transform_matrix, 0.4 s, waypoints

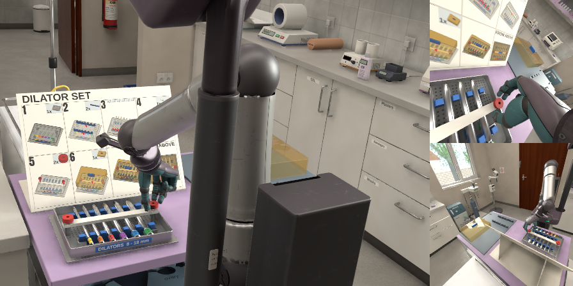R 449 13 63, -1 0 -100, 62 -78 0, 34, tips 15 22 124, 24 71 125, 6 72 125, -10 40 65, -22 39 58. Base. Camera -612 480 679, 80 -47 -36, -48 -87 8
matrix: 0.785 0.620 -0.006 0.449 0.620 -0.785 -0.001 0.013 -0.005 -0.003 -1.000 0.063; gripper: 0.034; thumb: 0.015 0.022 0.124; index: 0.024 0.071 0.125; middle: 0.006 0.072 0.125; ring: -0.010 0.040 0.065; little: -0.022 0.039 0.058
base: 0.000 0.000 0.000

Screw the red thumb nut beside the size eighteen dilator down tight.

matrix: 0.242 0.970 0.002 0.453 0.970 -0.242 -0.001 0.009 -0.001 0.002 -1.000 0.066; index: 0.024 0.072 0.126; ring: -0.010 0.040 0.066; little: -0.021 0.039 0.060
